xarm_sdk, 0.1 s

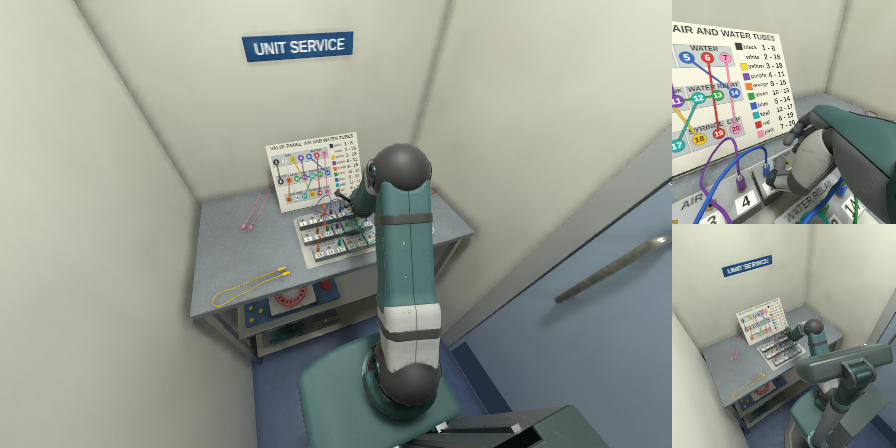R 688 -122 99, 53 34 -78, 62 -78 8, 11, tips 18 28 106, 17 66 108, 6 43 74. Base. Head -19 47. Camera 16 147 740, 65 -22 -73, -32 -95 0
arm.set_servo_cartesian([688.5, -122.2, 99.2, 174.2, -38.6, 41.9])
arm.set_gripper_position(101)
arm.move_thumb(17.5, 28.2, 106.2)
arm.move_index(17.3, 66.0, 107.9)
arm.move_middle(6.1, 43.3, 74.2)
base.move(0.0, 0.0, 0.0)
head.move(-18.8, 47.0)

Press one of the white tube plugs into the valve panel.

arm.set_servo_cartesian([686.9, -126.9, 162.0, 174.3, -38.4, 41.8])
arm.set_gripper_position(109)
arm.move_thumb(17.4, 27.6, 106.1)
arm.move_index(17.3, 67.0, 107.9)
arm.move_middle(6.1, 43.4, 74.4)
